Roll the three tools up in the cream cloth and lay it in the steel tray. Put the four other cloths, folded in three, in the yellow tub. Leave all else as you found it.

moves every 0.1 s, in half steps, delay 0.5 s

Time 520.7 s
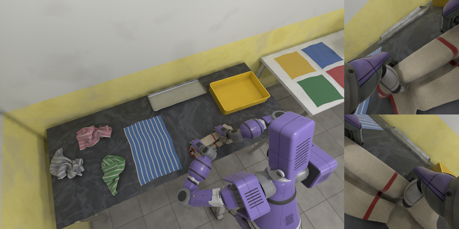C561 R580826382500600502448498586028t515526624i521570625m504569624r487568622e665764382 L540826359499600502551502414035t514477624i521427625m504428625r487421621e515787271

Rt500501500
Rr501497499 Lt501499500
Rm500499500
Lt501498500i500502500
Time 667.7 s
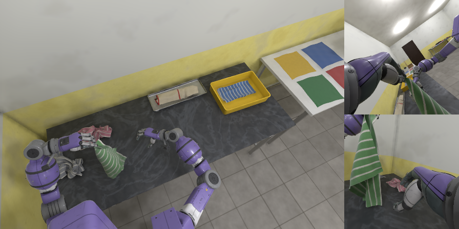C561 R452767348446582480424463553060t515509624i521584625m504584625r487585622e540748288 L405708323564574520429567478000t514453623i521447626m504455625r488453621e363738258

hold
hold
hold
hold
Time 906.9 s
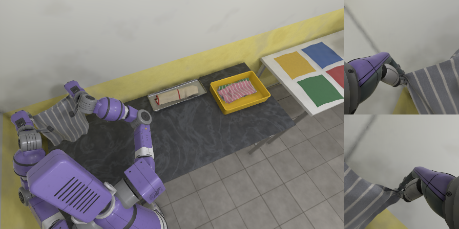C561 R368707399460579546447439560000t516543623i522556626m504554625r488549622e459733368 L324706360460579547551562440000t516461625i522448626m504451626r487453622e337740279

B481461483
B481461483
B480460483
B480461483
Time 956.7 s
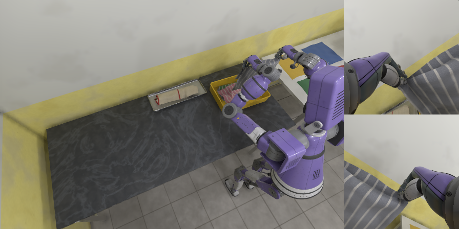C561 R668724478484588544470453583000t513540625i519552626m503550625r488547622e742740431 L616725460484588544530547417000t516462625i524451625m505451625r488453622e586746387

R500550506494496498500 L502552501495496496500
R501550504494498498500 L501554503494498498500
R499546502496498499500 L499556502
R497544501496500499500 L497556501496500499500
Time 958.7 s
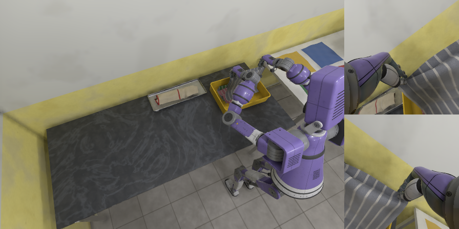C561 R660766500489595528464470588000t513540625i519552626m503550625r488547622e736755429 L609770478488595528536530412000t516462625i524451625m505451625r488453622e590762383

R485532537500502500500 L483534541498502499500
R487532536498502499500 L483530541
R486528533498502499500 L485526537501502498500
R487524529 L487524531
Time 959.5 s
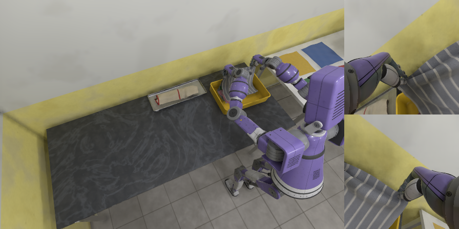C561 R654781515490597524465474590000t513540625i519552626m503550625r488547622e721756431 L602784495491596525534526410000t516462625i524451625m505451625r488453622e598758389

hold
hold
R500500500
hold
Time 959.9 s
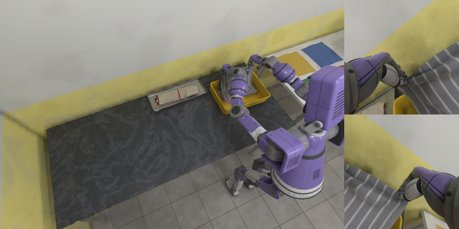C561 R653784519491597524466474591000t513540625i519552626m503550625r488547622e717756432 L600787499491597524534526410000t516462625i524451625m505451625r488453622e601756391

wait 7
R501508496 L503508497500502500500
R503516491 L505516493
R507526486 L507526487
R511530481501502498500 L509530482500502500500e486522485
R511534474 L509534476
R512536472498500499500e529518489 L510534472498500499500
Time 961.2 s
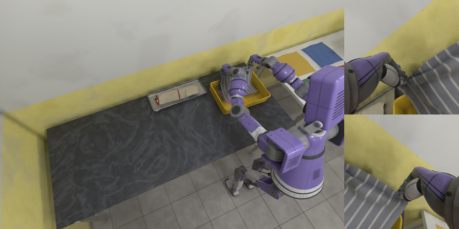C561 R653784519490597524466474590000t513540625i519552626m503550625r488547622e718756431 L600787499491597524534526410000t516462625i524451625m505451625r488453622e601756391

R513536471 L513536471
R513534469 L515534469498500499500
R514534467498500499500 L513534469
R513532469496500499500 L511532468498500499500
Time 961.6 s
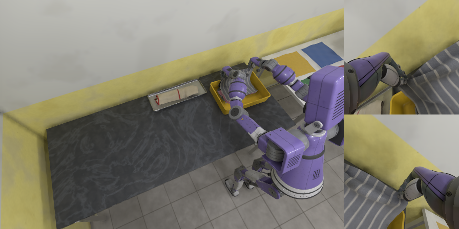C561 R654789515491596525467474591000t513540625i519552626m503550625r488547622e722761429 L602793496491597525533526409000t516462625i524451625m505451625r488453622e598761388

R513532471 L511534468
R513532469 L511534468496500499500
R516534467498500499500 L514534467
R513532469 L513532469
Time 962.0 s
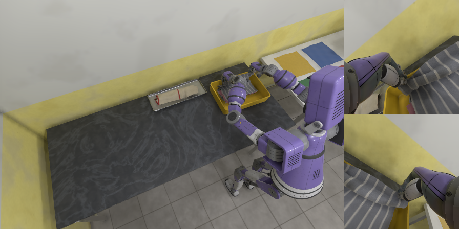C561 R657797509491597524467475591000t513540625i519552626m503550625r488547622e728765426 L605800489491597524533525409000t516462625i524451625m505451625r488453622e596768382

R514530467498500499500 L514532467
R515528465 L515526465498500499500
R515524463498500499500 L516522461e488518474
R517520459 L517520459
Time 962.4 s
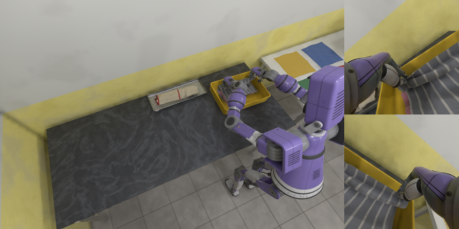C561 R660804502492597522467476591000t513540625i519552626m503550625r488547622e733769423 L607807482492597522533523409000t516462625i524451625m505451625r488453622e595774377

R516514461500500500500 L516514461
R516510467502500501500e529502485 L513508469502500501500
R511508476 L511506476
R509506482 L507504481
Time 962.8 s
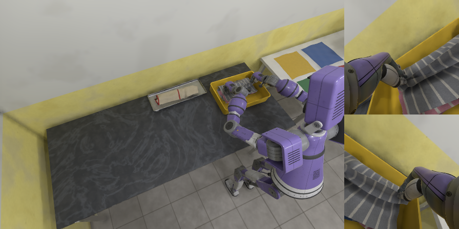C561 R663810494492597522467477591000t513540625i519552626m503550625r488547622e738772419 L610813475492597521533523408000t516462625i524451625m505451625r488453622e593779371

R503502491500500500500 L503502491500500500500
hold
hold
hold
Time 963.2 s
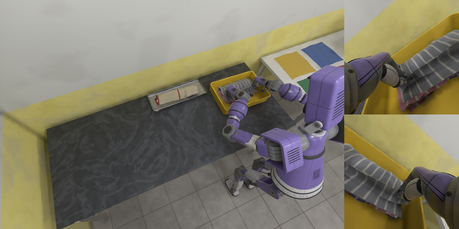C561 R666813487492597522467476591000t513540625i519552626m503550625r488547622e744774415 L614816467492597522533524409000t516462625i524451625m505451625r488453622e592783366

hold
hold
hold
hold
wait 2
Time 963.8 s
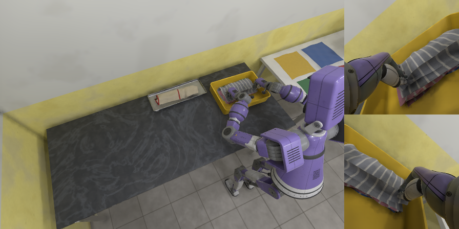C561 R667814485492597522467476591000t513540625i519552626m503550625r488547622e745774414 L614816466492597522533524409000t516462625i524451625m505451625r488453622e592784365

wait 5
R502500494504500501500 L502500494504500501500
R504500489506500502500 L503500491506500502500
R505502485508500503500 L505502487505500504500
R506504483508500503500 L507500486507500505500
R507504481508500503500 L507500486509500503500
R507502481508498503500 L505500485509500503500
R505502485508500503500 L505502487
R503502491506500502500 L503502491504500501500
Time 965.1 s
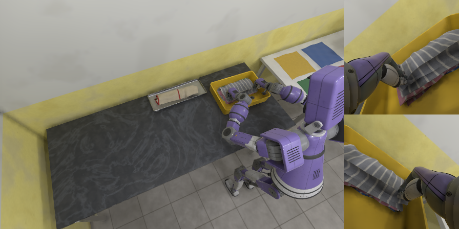C561 R667813484491596525467473591000t513540625i519552626m503550625r488547622e747775412 L615816464491596525533527409000t516462625i524451625m505451625r488453622e591785363

R502502494
L500500500502500501500
hold
hold
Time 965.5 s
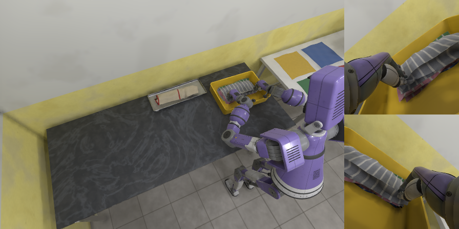C561 R668814480489595531467467589000t513540625i519552626m503550625r488547622e750776409 L616816462488594531532533411000t516462625i524451625m505451625r488453622e591787359

hold
hold
hold
hold
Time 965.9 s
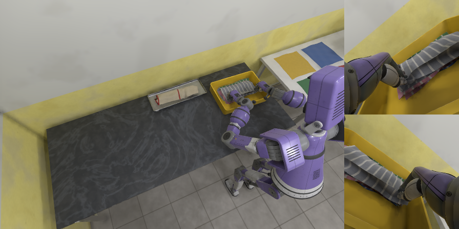C561 R669814479488594532467466588000t513540625i519552626m503550625r488547622e751777408 L616816461488594532532534412000t516462625i524451625m505451625r488453622e591788359

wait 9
R500496500 L501496498
R501492498t504521491i501486494m501496497r500503500 L501494498t502478491i496511495m500503497r499497500
Rt502506496i502501499m501506499r500508500 Lt500493496i497499499m499493499r500492500
Rt501491499i501511500m501512500r499517500 Lt500507499i498487500m500488500r499483500
Rt501487500i500511499m500514501r500514500 Lt500511500i499484501m500487501r500487500
Rt501486501i500513499m500511501 Lt501513501i499483500m500488501r501492499
Rt500493501i500507500r500506500 Lt500507501i500493500r501494500
Ri500503500m500502500r500504500 Lt500502500m500497500
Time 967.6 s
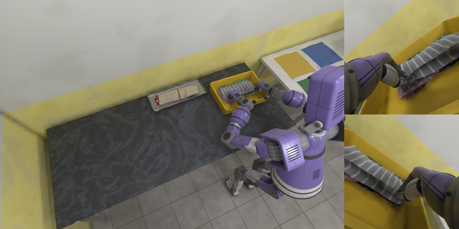C561 R669813479488594532467466588000t514540625i521552626m504551625r488548622e751776408 L616815461488594532532534412000t515462625i523451625m504451625r487452622e591788359

hold
Li500501500
Rt500501500
hold
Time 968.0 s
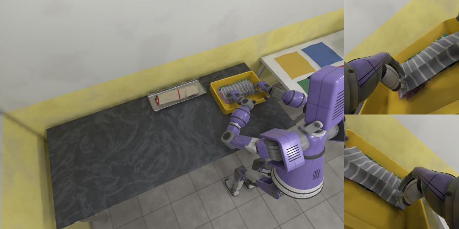C561 R669813479488594532467466588023t515528624i521565625m504566625r487563622e751776408 L616815461488594532532534412023t515472624i521433626m504435625r488437621e591788359

R500496500 L501496498
R500484500 L501482498498498499500
R502466501497502501500 L498466499
R502450501496502501500 L498446499497500497500e486482516
R500436500494500498500 L495432496495500496500e482474521
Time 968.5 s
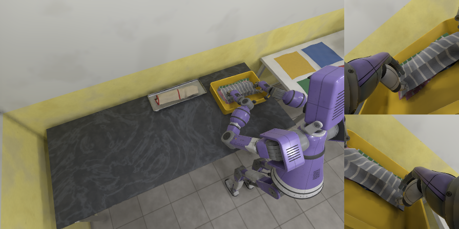C561 R669813479488594532467466588024t515527625i521567625m504567625r487567622e751776408 L616815461488594532532534412025t515473624i521434626m504434625r488433622e591788359

R501426498494498498500 L494422494494500498500e483472524
R502420494494498498500 L492418487494498498500e484474522
R509420482e512462521 L493418472494498498500e482476515
R513426469496498499500 L496424458
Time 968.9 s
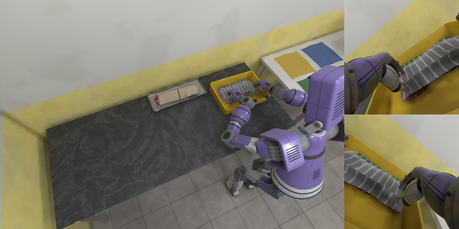C561 R669807479488594531468467589024t515527625i521567625m504567625r487567622e752774410 L616808460489594531533533412024t515473624i521434626m504434625r488433622e589786361

R518434455494498498500 L496430446496498499500
R521442448494498498500 L497438437494498498500
R523450442496498499500 L497448431494498498500
R524454439496498499500 L498454429
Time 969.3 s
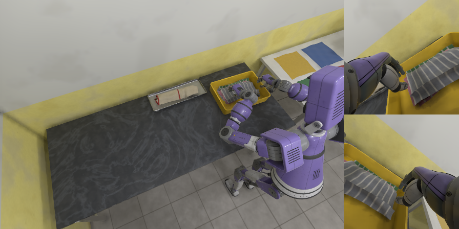C561 R670791477489595528467470590024t515528625i521567625m504567625r487567622e753767415 L614792457490596527534529411024t515473624i521434626m504434625r488433622e586780365

R523464442 L497464431496498501500
R520472450496500499500 L499470438496498501500e485490495
R516482461496500499500 L500480453496498499500
R512488472 L499488468
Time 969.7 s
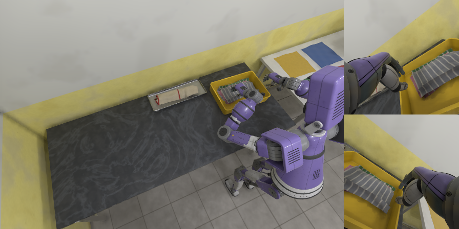C561 R674778466490596525465473590024t515528625i521567625m504567625r487567622e758761415 L614778444491596525536526410024t515473624i521434626m504434625r488433622e582778364

R505494485 L500494483
hold
hold
hold
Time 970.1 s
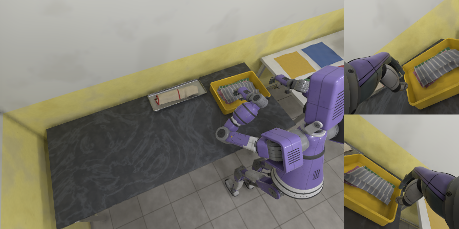C561 R678771455490597523464475590024t515528625i521567625m504567625r487567622e763757414 L613771431491597523537525410024t515473624i521434626m504434625r488433622e579776362

R496506511498500499500t500496500i500504500m500504500r500504500 L500506513498500499500t500504500i500496500m500496500r500496500
R491514524496500499500 L499514527496500499500
R485524537494500498500 L500524542494502498500t500503500
R482532545494502498500 L500532553494502498500
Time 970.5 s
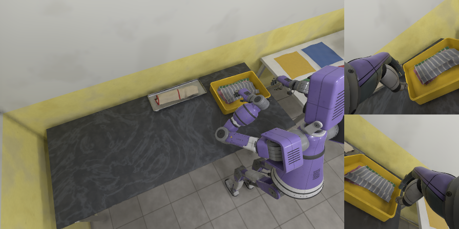C561 R679770453491597523464476590024t515528625i521567625m504567625r487567622e763756413 L613770429491597523537524410024t515473624i521434626m504434625r488433622e579776361

R480540550492502497500e472514513 L500540559492502497500
R479544552492502497500 L499546561492502497500
R480548550493502495500 L501550558492502497500
R479552548493502495500 L501554556492502497500
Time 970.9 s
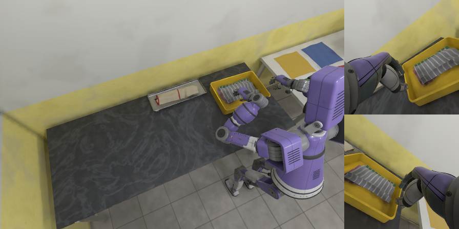C561 R677773457491598520464478591031t515524625i521570625m504570625r487571622e761758415 L613773434492598520537521409032t515477624i521430626m504430625r488429622e580777363

R481556542492502497500 L501558551492502497500
R485562537491502497500 L503564546491502495500
R489566530491502497500 L504568537491502495500e516506508
R489568524491502497500 L504570531492502497500e515506505
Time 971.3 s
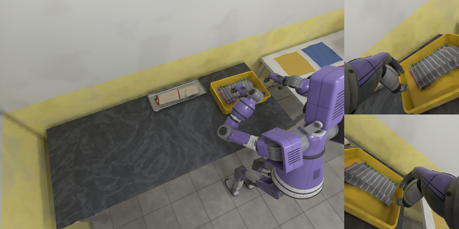C561 R673783468494599514465485592032t515524625i521571625m504571625r487571622e754762418 L613783446494599514536515408032t515477624i521430626m504430625r488429622e584777366

R492570516492502497500 L505572523492500497500e516510502
R496570511494502498500 L507574517492498497500
R498566506494500498500 L505568510494498498500
R499558504494500498500 L504560506496498499500
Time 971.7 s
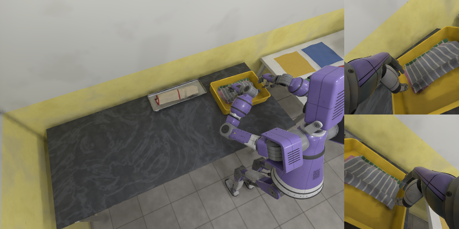C561 R670795476497600507466492594032t515524625i521571625m504571625r487571622e747766419 L614796456497600506535507406032t515477624i521430626m504430625r488429622e588778369

R499542502 L501546503
R500530500498500499500 L499532502499500497500
R500516500 L500516500
L500506500500500500500
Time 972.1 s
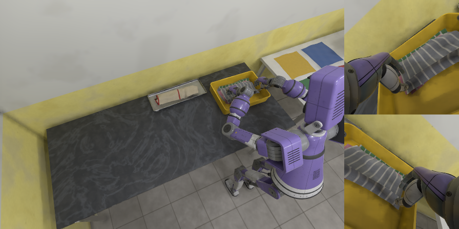C561 R669810479499600501467499594032t515524625i521571625m504571625r487571622e743771418 L615811460499600501535501406032t515477624i521430626m504430625r488429622e592780370

L500500500
hold
hold
hold
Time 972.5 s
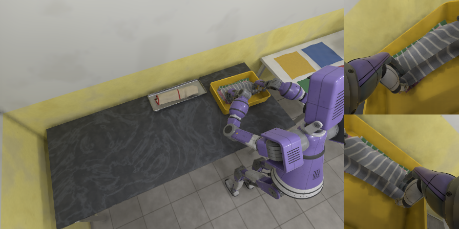C561 R669817479500600499467501594032t515524625i521571625m504571625r487571622e742773417 L616818460500600499536499407032t515477624i521430626m504430625r488429622e594782369

Rt500507500i500496500m500495500r500495500 Lt500494500i500506500m500505500r500505500
hold
Rt500506500i500496500m500495500r500495500 Li500506500m500505500r500505500
Rt500505500i500496500m500495500r500495500 Lt500496500i500506500m500505500r500505500
Rt500505500i500496500m500495500r500495500 Lt500496500i500506500m500505500r500505500
Rt500505500i500496500m500495500r500495500 Lt500496500i500506500m500505500r500505500
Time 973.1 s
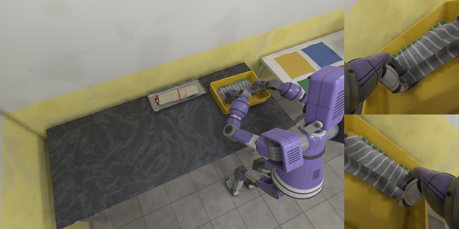C561 R669817479500600499467501594029t515525625i521570625m504569625r487570622e742773417 L616818460500600499536500407030t515476624i521431626m504431625r488430622e594782369

Rt500505500i500496500m500495500r500495500 Lt500496500i500506500m500505500r500505500
Rt500505500i500496500m500495500r500495500 Lt500496500i500506500m500505500r500505500
Rt500505500i500496500m500495500r500495500 Lt500496500i500507499m500505500r500505500
Rt500505500i500496500m500495500r500494500 Lt500495500i500507499m500505500r500505500
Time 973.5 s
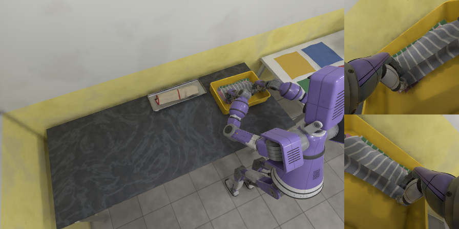C561 R669817479500600499467501594015t515533625i521564625m504562625r487563622e742773417 L616818460500600499536500407015t515469624i521440626m504438625r488437622e594782369

Rt500506500i500496500m500494500r500494500 Lt500495500i500506499m500505500r500505500
Rt500506499i500495500m500494499r500494500 Lt500495500m500505500r500506500
Rt500507499i500495500m500494499r500494500 Lt500493500m500505500r500506500
Rt500503499i500493500m500493499 Lt500492499m500505499
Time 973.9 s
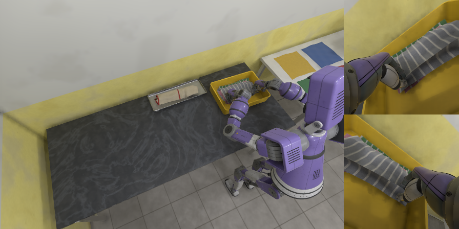C561 R669817479500600499467501594004t515539625i521559625m504556626r487557622e742773417 L616818460500600499536500407004t515464624i521447626m504444625r488444622e594782369

Ri500492499 Lt501486496i498509497m500503498
Ri500491498m500497498 Lt502476490i498515494m501507496
Rt501516495i499492497m501495497 Lt504469486i497519491m501509495
Rt502527491i498488495m501492496
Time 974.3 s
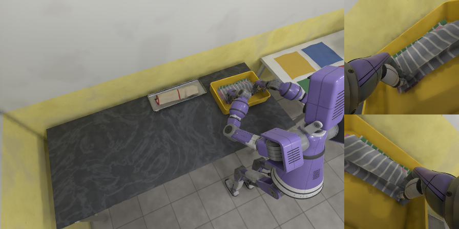C561 R669817479500600499467501594000t515540626i521556626m504553627r487549622e742773417 L616818460500600499536500407000t515463626i522449626m504449626r488451622e594782369

Rt503534486i498484493m501490495 Li494516493
Lt504471487
Rm501489494 Li496518492
hold
